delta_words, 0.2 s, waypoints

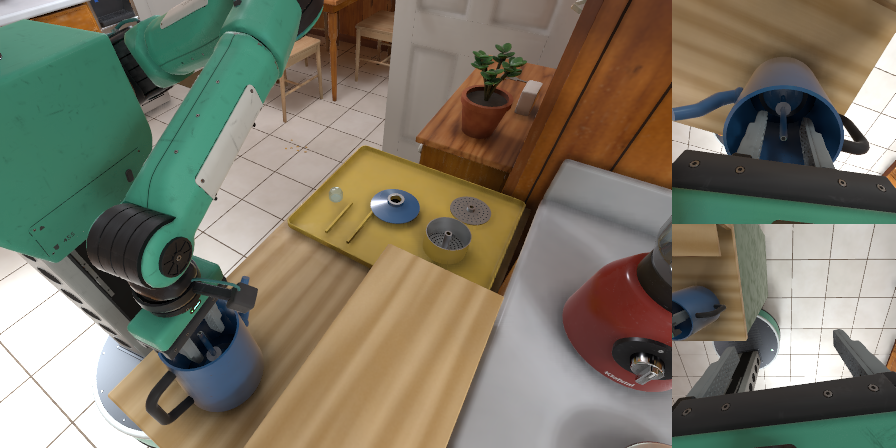R -321 254 -30, 0 100 0, -40 0 -92, 110. L -194 474 218, 0 100 -1, -39 -1 -92, 38. Base. Camera 1459, -1 74 67, 100 2 0

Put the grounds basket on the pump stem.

R right 0 tipaway 0 L right 2 up 27 away 1 tipaway 0 B500500500
